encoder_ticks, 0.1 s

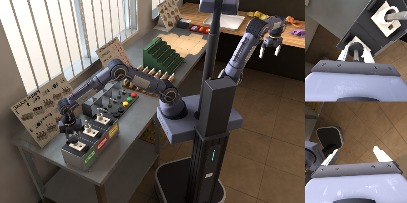R joints 42 -6 -20 87 -11 80 -62, 181 -566 377, 0 0 -100, 0 -100 0, 110. L joints 95 34 -2 63 4 64 -107, 0 750 170, -1 0 -100, -16 -99 0, 44. Torso joints 579. Base. Camera -1102 655 1232, 75 -24 -62, -30 -95 0
2523,1985,1822,3042,1919,2961,1346,110,3133,2429,2020,2763,2092,2774,828,44,579,0,0,2048

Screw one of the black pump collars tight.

2523,1985,1822,3042,1919,2960,1346,110,3168,2429,2082,2764,2051,2772,538,32,579,0,0,2048
